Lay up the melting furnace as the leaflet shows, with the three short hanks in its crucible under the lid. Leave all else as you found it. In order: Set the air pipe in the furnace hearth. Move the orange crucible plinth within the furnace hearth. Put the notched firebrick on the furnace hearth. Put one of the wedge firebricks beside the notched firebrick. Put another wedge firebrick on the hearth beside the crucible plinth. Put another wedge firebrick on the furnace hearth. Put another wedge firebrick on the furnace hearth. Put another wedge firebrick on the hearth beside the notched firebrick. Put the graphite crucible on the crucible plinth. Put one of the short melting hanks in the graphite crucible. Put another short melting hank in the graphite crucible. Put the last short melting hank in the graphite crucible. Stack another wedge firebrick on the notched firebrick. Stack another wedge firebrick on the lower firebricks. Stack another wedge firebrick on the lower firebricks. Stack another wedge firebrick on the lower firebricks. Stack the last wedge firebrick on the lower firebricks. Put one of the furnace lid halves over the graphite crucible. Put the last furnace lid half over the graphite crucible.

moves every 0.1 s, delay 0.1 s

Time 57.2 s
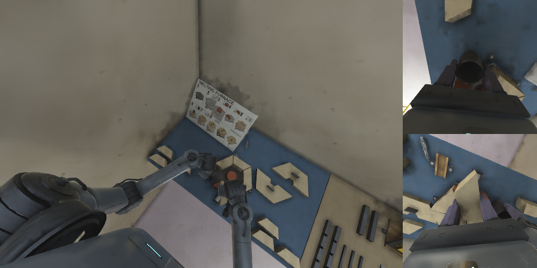C565 R531706267500600500400500510045e532650177 L507719293501600500565500576058e433650253

R486499550 L467466525500524501500
R487502547 L463476526500526501500
R489505537 L467488522500523501500
R493507522 L478496514500515501500e503500494
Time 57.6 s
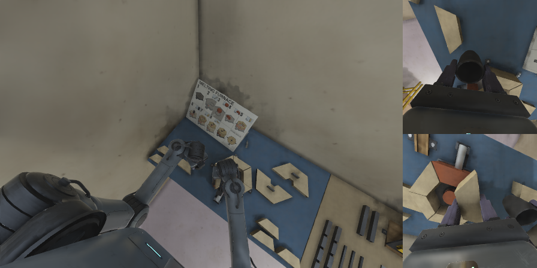C565 R525708286500600500400500510045e532648197 L493708303501600500588500548058e441650242

R497506510 L490500507500508501500
R500504503 L496501502500504500500
hold
hold
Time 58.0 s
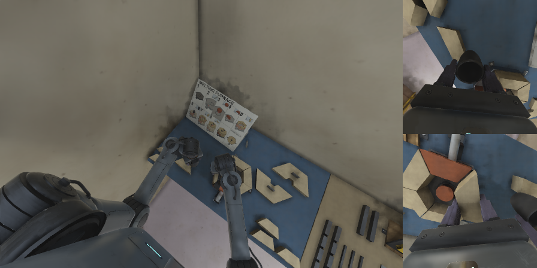C565 R525709289500600500400500510045e533647200 L490708305500600500591500541058e440650242

L500500500
hold
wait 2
R500504500
R500509500
